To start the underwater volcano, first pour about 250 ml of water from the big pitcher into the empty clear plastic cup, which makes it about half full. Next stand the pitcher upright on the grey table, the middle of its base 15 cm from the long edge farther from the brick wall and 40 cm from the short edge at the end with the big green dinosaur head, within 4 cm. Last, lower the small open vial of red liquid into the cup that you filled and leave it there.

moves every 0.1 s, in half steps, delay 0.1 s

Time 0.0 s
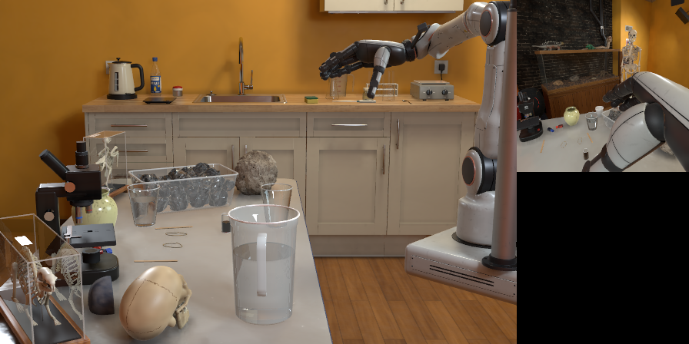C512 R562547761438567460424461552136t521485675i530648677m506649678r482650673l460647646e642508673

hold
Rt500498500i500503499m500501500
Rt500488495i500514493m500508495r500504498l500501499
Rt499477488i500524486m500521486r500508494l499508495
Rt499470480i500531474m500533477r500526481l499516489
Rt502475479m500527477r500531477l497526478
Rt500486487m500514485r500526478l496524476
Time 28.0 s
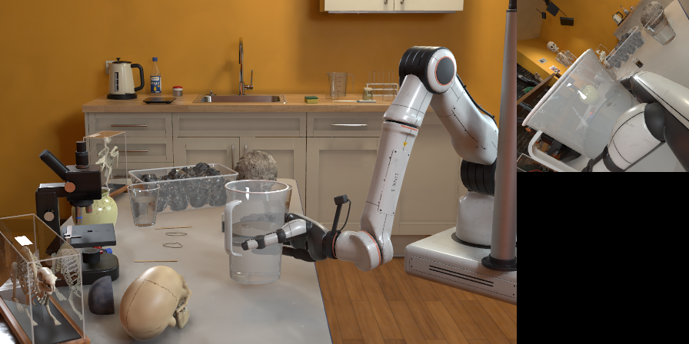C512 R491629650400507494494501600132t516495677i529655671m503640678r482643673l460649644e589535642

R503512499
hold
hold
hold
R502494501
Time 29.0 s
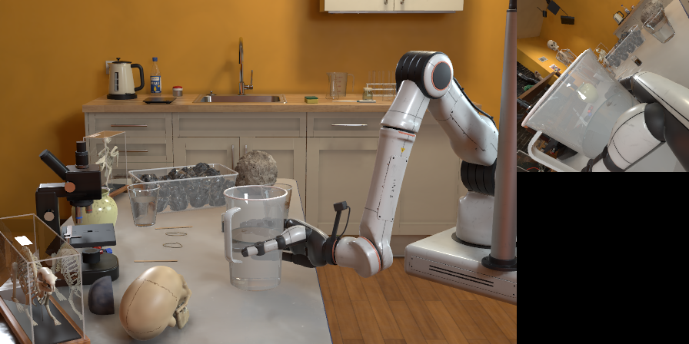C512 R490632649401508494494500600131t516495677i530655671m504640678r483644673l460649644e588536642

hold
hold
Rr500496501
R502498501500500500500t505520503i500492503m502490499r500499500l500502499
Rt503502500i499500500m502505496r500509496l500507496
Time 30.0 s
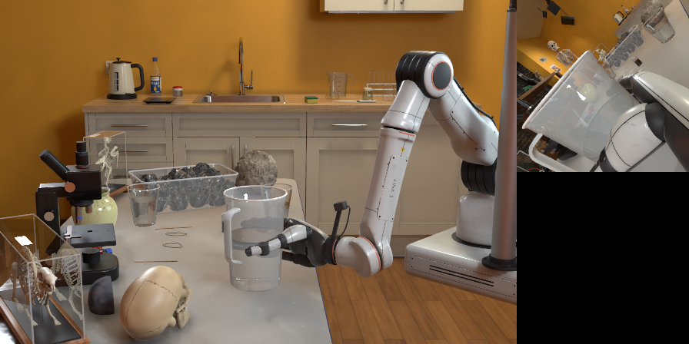C512 R490631649401508494494500600136t521469667i530664667m506663669r482664663l461660637e588536642

Rt501500499r500501500
Rt501501499
Rt500501499
hold
hold
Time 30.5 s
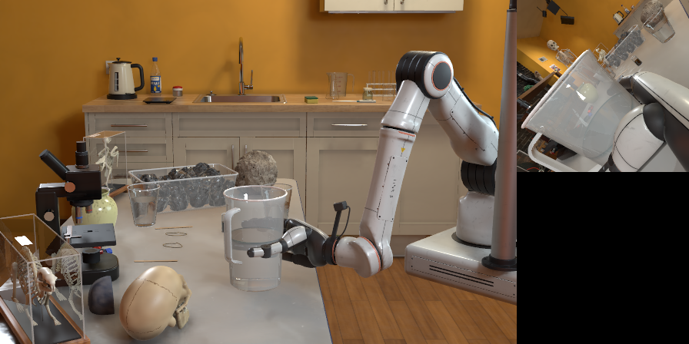C512 R490632649401508494494500600136t522469666i530665667m506665668r482665663l460660637e588536642

hold
hold
R508496503
R517490504
R527470503503500499500
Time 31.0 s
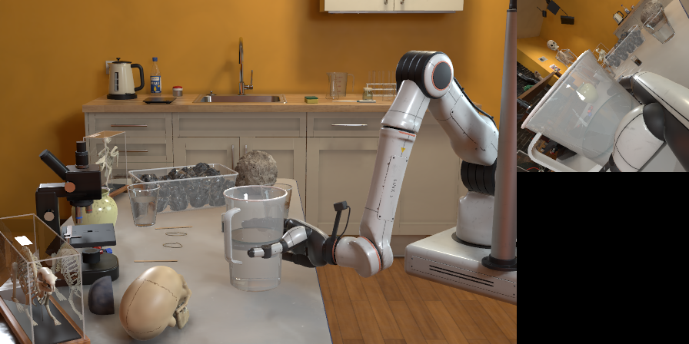C512 R491631649401508494494500600136t521469666i530665667m506665668r482665663l460660637e589535642

R535446501
R532422502
R518402502500500500500
R506390502
R502388501
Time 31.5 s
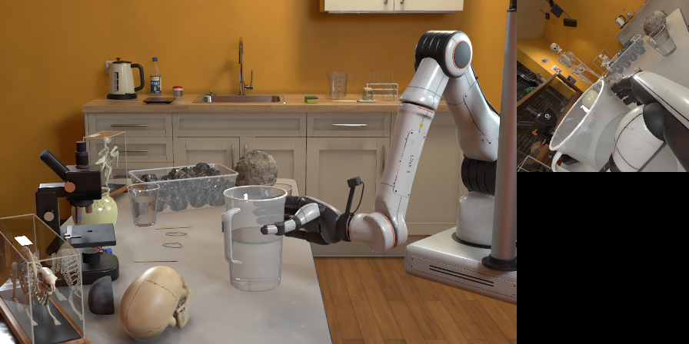C512 R498609649401510493493499600136t521469666i530665667m506665668r482665663l460660637e606520652

R501388503
R499388502
R499396502
R500408500
R502428501
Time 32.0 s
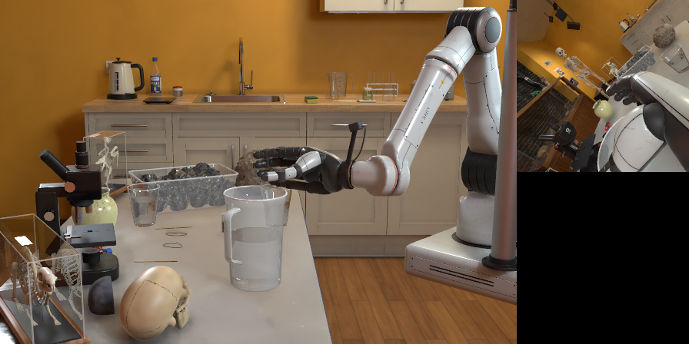C512 R498581649401510493493499600136t521469666i530665667m506665668r482665663l460660637e625510666

R502454501
R501476503
hold
hold
R502500501502500501500
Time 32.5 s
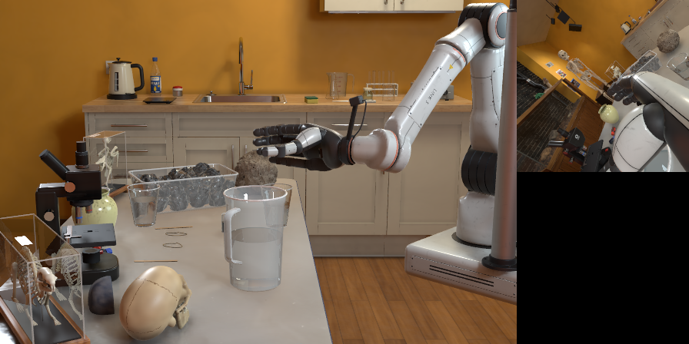C512 R498575649401510493493499600136t521469666i530665667m506665668r482665663l460660637e629509669

hold
R502498501i500499501
Rt500501502i498497503m500487502r500497501
Rt502506505i495492506m500447498r499468505l500487508
Rt501511508i494485509m501416472r501412483l504442514
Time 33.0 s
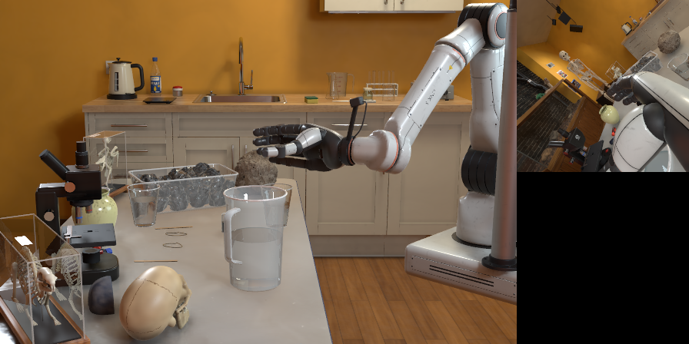C512 R498575649401509493493498600136t521470667i529663669m506656669r482663664l460660637e628509669

Rt501514508i494485507m503420447r503401444l509405485
Rt500511505i496492503m503456447r504435435l508416441
Rt499505502i498498501m502484467r503481452l511462436
Rr501498481l501494463
Rm500498495r500500493
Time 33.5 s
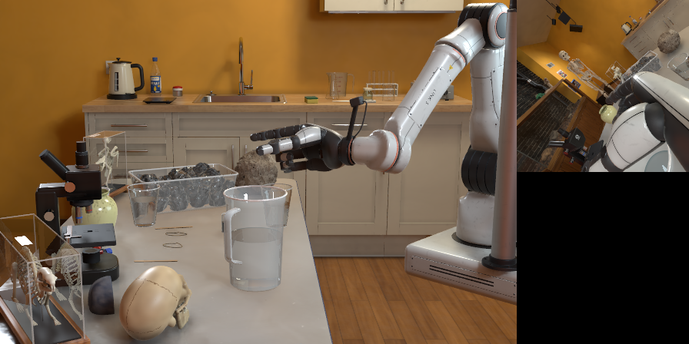C512 R498575649401509493493499600100t522484675i521649676m509563609r486557599l470555591e629509669

Rr500500497
Rt500503501i500494502l500500499
R492500502501500498500t500509502i500487502
R477502502503498495500t500514501i500483501
R452506505508492488500t500512500i500488500
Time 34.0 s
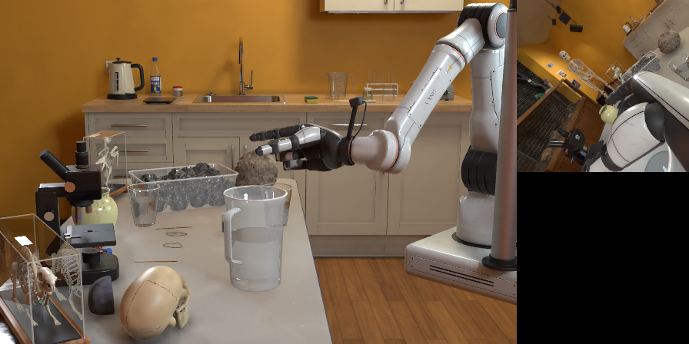C512 R496575649401510493493498600088t522491677i521638679m508562606r486557594l470555585e627510668

R427510510514486483500t500509500i500490500
R403514518522480476500t500510500i500488500
R388520526529476469500t500512500i500488500
R392522538535472468500t500510500i500489500
R400524548538470470500t500510500i500488500
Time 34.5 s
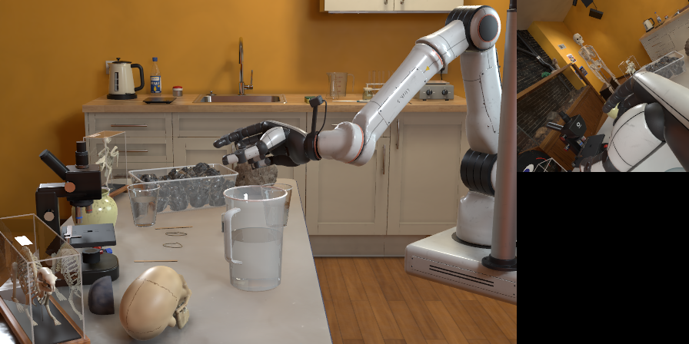C512 R472580652407533481474482595059t522510677i521618678m508562606r486557594l470555585e618512669

R419526555538472470500t500510500i500488500
R432526561538474470500t500510500i500495500
R445530571539474473500t500510500i500496500
R454536580541474474500t500499500
R467538588541474474500t500506499i501488498m500500498r500501498l500501498
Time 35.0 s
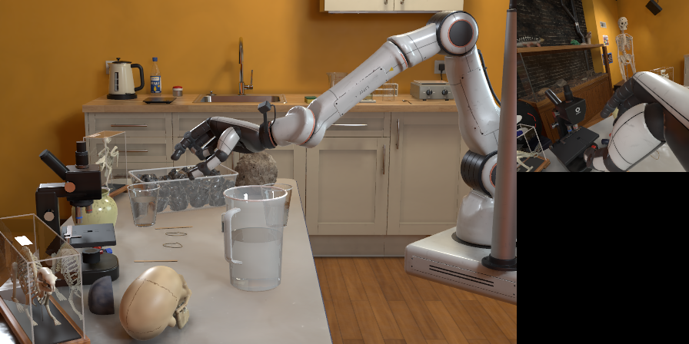C512 R452591668427564477443462573038t522524677i522606678m509562606r486557594l470555585e607515675

R477538595540476471500t500502500i500498500m500500499r500501500l501500500
R489542602540476471500t499506500m500500501r500500501
R499544609539474473500t500502500i499505501m500500501r500500501l500500501
R509542605533478474500t500502500
R515536595530482476500
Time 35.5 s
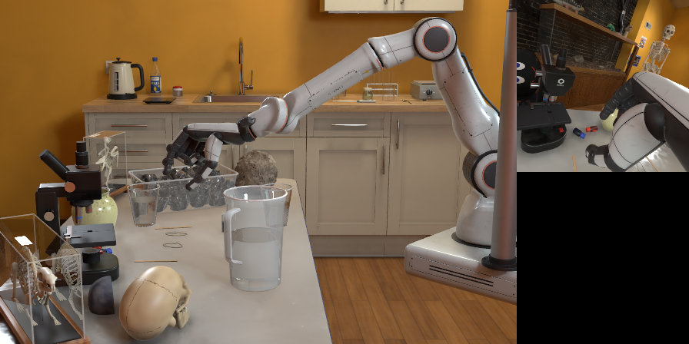C512 R448605698454588492417460538033t521528677i522604678m509562605r486557594l470556585e600518684

R522534588528482478500
R529536595527482477500
R535538601525482476500
R541538607523482475500
R549542610524482473500
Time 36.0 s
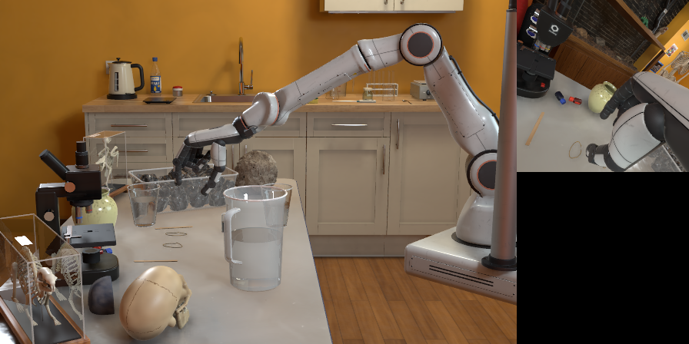C512 R455615722473596507405472515033t521529677i522604678m509562605r486557594l469556585e596522692

R556540609524482473500
R560540603522482474500
R556536591517484478500
R550536575513486480500
R537528550510492485500
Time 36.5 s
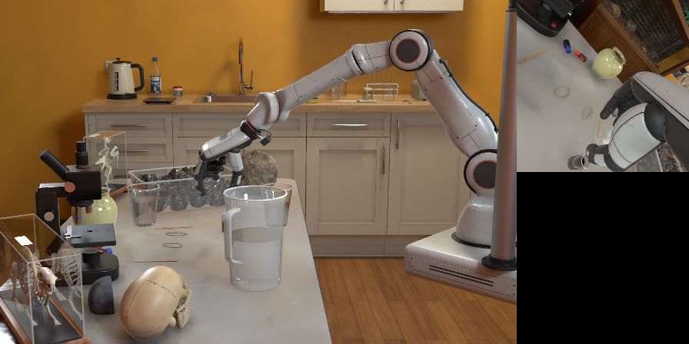C512 R470626750493597523400494495033t521529677i522604678m509562605r486557594l469556585e594526702

R523522527505496492500
R511510512
R505502503501500498500
R503498499
hold
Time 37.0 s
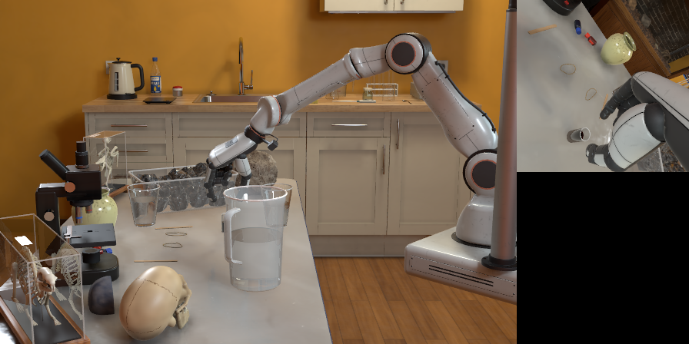C512 R475631756498597526400500491033t521529677i522604678m509562605r486557594l469556585e593527703

hold
R502506501
R502516501
R501534503
R501544503
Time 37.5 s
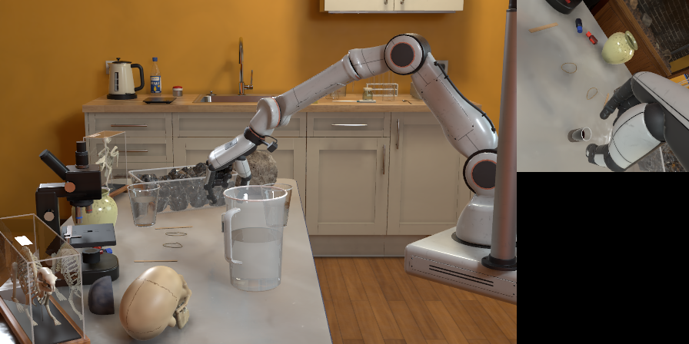C512 R474634756498597526400500491033t521529677i522604678m509562605r486557594l469556585e592528704

R501546503
R502540501
R502528501
R503522499
R503510499
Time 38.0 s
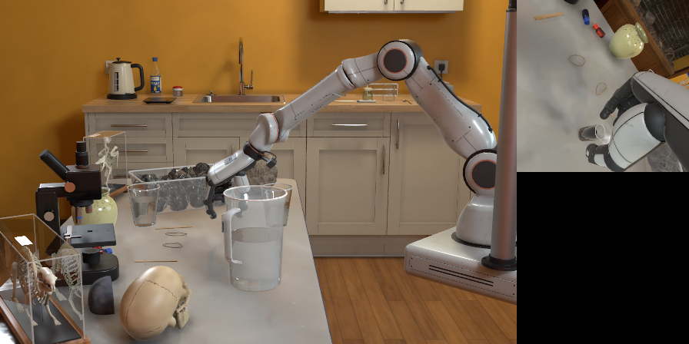C512 R474645757498597526400500491033t521529677i522604678m509562605r486557594l469556585e588531706

hold
R503498499
hold
hold
hold
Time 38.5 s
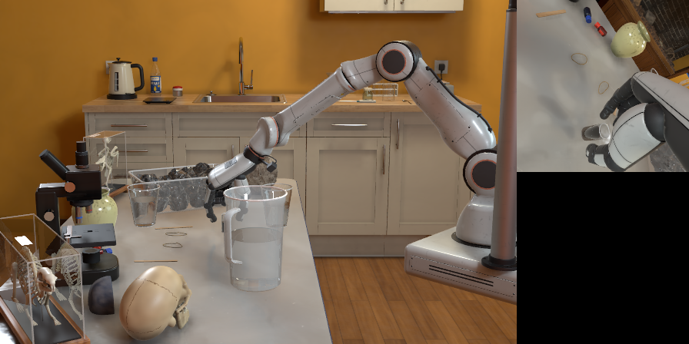C512 R474646757498597526400500491033t521529677i522604678m509562605r486557594l469556585e588531706

Rt500505500i500495500
Ri500494500
Rt500505500i500494500
Rt500504500i500494500
Rt500504500i500494500
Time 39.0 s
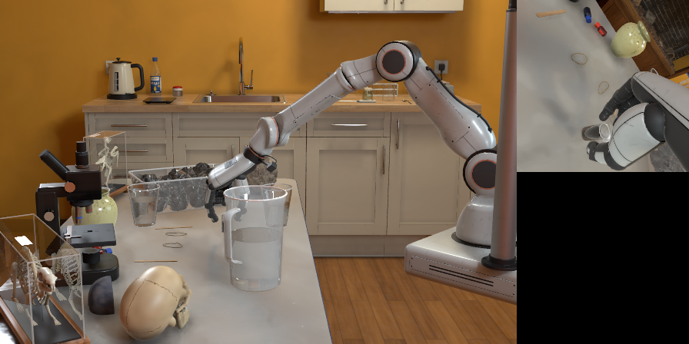C512 R474646757498597526400500491024t522535677i522598678m509561605r486557594l469556585e588531706

Rt499504500i499494500
Rt500504500i500494500
Rt500504500i500493500
Rt500505500i500493500
Rt500505500i500493500
